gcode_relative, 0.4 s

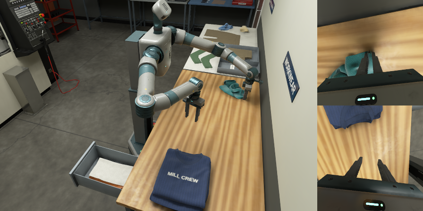R 402 -382 1008, 0 0 -100, -94 35 0, 60. L 762 188 834, 1 10 -100, -1 -100 -10, 15. Base. Camera 528 -1406 1941, -25 73 -63, 95 31 -2

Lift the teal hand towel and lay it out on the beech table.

T2 G91 G1 X0.0 Y0.0 Z0.0 A0.2 B0.0 C0.0 S10.0
